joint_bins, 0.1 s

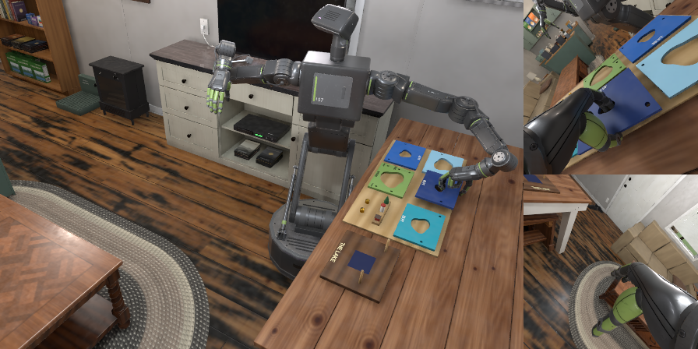R joints -33 72 77 130 89 -98 23, 300 -418 1089, 0 0 -100, 100 0 0, 96, tips 15 -12 123, 21 106 124, 4 106 125, -13 107 122, -28 104 102. L joints 68 77 -77 59 124 -104 -123, 345 530 889, -2 -6 -100, 26 96 -7, 48, tips 15 -18 124, 24 -81 125, 7 -81 125, -10 -40 60, -21 -40 54. Torso joints 398. Base. Camera 1730 111 1829, -79 -20 -58, -26 97 2

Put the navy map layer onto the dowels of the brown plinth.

128 128 128 128 128 128 128 255 128 128 128 128 128 128 128 128 128 128 128 128 128 128 128 133 129 131 130 127 122 133 89 128 128 128 128 128 128 128 128 128 128 128 128 128 128 128 128 128 128 128
